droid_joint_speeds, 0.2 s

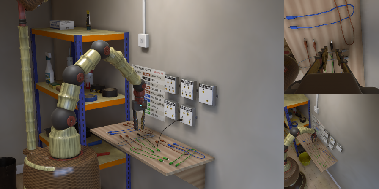R joints 5 20 28 84 2 46 -64, 643 -46 65, 2 2 -100, 85 -53 1, 29. Torso joints 199. Base. Camera -1266 -1382 854, 80 55 -24, 57 -82 0

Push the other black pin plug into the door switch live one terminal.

[0.00, 0.13, 0.07, -0.03, -0.02, -0.15, -0.04, 0.87, 0.000, 0.000, 0.000, 0.00]
